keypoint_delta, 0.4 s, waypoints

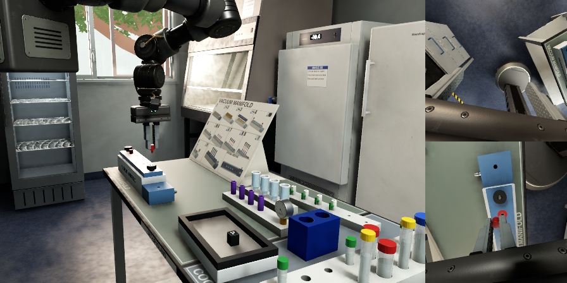R -187 213 1009, 0 100 0, -85 0 -53, 13. L -722 -90 1264, 0 100 0, 96 0 -29, 110. Base. Camera 362, 0 20 98, 100 0 0

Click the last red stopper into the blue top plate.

R481537508495500499504500504 L500500500
